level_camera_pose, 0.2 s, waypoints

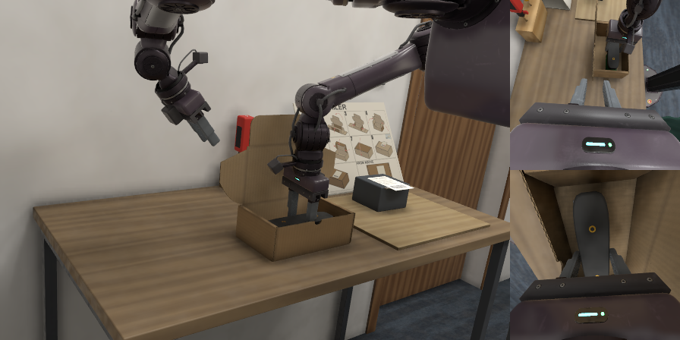R 149 427 1117, 2 100 9, -57 -6 82, 54. L -76 239 1064, 54 76 36, 56 -1 -83, 30. Base. Camera 487, 3 27 96, 100 -10 0
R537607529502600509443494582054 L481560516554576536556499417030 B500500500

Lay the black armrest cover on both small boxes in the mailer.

R537612529501600509443493582044
